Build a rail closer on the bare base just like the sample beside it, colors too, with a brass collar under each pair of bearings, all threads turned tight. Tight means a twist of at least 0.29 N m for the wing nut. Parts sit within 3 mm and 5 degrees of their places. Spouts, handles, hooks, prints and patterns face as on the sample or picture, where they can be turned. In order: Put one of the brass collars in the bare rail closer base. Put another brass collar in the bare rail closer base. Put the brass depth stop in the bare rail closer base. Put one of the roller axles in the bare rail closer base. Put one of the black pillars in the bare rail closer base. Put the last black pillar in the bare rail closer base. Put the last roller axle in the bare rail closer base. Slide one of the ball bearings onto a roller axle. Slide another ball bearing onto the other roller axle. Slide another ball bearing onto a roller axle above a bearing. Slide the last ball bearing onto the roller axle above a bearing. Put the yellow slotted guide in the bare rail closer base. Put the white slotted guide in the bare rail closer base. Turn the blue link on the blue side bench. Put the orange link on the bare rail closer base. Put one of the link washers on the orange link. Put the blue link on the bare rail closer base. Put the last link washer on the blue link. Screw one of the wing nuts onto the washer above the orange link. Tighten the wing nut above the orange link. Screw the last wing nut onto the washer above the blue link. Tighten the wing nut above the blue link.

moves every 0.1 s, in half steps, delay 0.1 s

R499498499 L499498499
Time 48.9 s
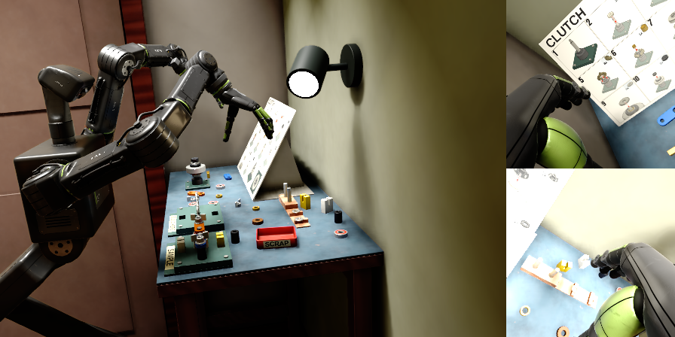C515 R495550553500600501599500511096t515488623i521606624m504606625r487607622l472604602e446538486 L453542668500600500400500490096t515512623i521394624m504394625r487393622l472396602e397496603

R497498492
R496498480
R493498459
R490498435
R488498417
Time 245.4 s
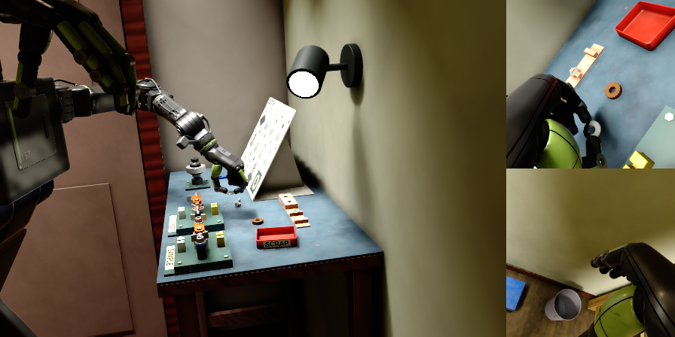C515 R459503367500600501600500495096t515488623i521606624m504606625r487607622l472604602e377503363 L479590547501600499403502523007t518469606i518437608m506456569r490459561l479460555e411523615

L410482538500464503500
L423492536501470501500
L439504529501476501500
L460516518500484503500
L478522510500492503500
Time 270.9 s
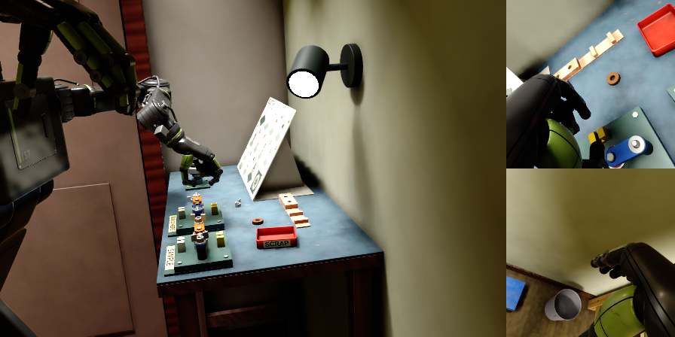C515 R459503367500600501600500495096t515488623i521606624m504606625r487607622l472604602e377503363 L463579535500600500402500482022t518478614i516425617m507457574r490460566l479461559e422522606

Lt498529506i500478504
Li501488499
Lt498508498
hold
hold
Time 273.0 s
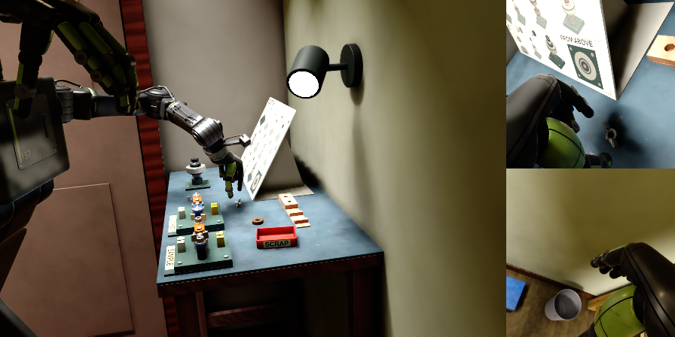C515 R459503367500600501600500495096t515488623i521606624m504606625r487607622l472604602e377503363 L482595569501600499465499406030t515485625i515422625m507457574r490460566l479461559e424530603

hold
hold
L499504501
L500510500500502500500
L503520500500504500500
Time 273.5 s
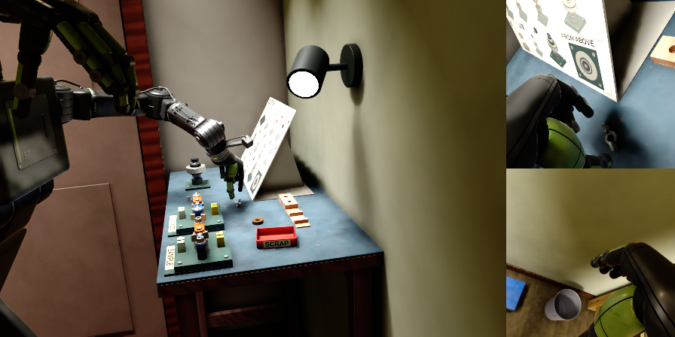C515 R459503367500600501600500495096t515488623i521606624m504606625r487607622l472604602e377503363 L483596569501600499466499406031t515485625i515422625m507457574r490460566l479461559e424530603

L503528500e507504493
L499528501e505504494
L499520501e501510496
L499510501e500510497
Le501500499
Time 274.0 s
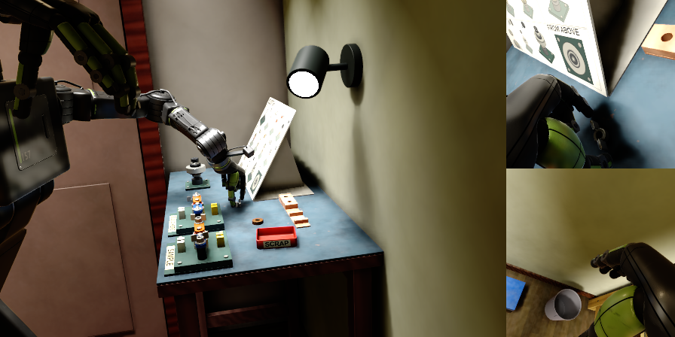C515 R459503367500600501600500495096t515488623i521606624m504606625r487607622l472604602e377503363 L483603569501600499465500406031t515485625i515422625m507457574r490460566l479461559e425532601

hold
Lt500495500i500505500
hold
Lt500495500i500505500
Lt500495500i500505500
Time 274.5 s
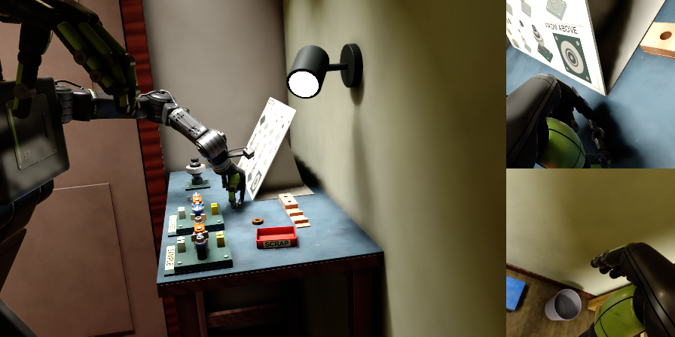C515 R459503367500600501600500495096t515488623i521606624m504606625r487607622l472604602e377503363 L483603569501600499465499406025t515482625i515426625m507457574r490460566l479461559e425532601

Li500505500
Lt500499500i500502500
Lt500495499i500505499m500500499r500500499l500500499
Lt500494499i500506499m500500497r500500497l500500497
Lt500492499i500507499l501500497
Li501507499m500500497r500500497
Lm500500497r500500497l501499498
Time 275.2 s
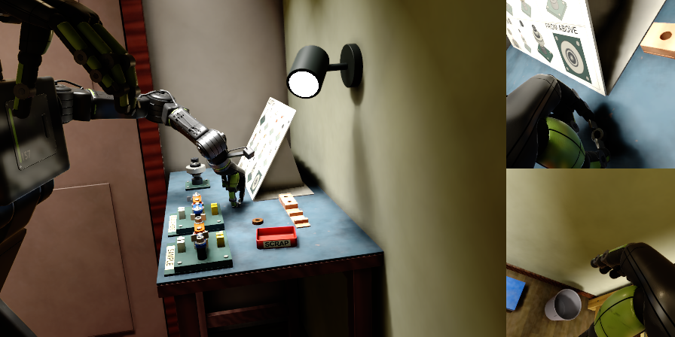C515 R459503367500600501600500495096t515488623i521606624m504606625r487607622l472604602e377503363 L483603569501600499465499406021t515479625i515429626m507457571r490460563l479461557e425532601

Lm500500497
hold
L497498500m500499498r499499498l500499498
L496492502
L493482499500502500500
L483470495500508500500
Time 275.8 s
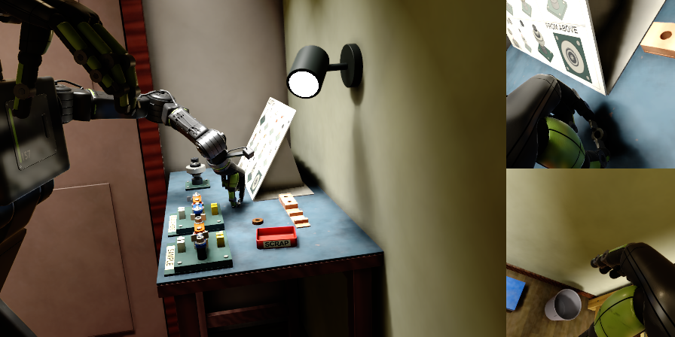C515 R459503367500600501600500495096t515488623i521606624m504606625r487607622l472604602e377503363 L483603569501600499465499406021t515479625i515429626m507456567r490459559l479459554e425532601

L471462490500514500500
L455454484500522500500
L443450479500526500500
L438450477500530500500
L436450476500532500500
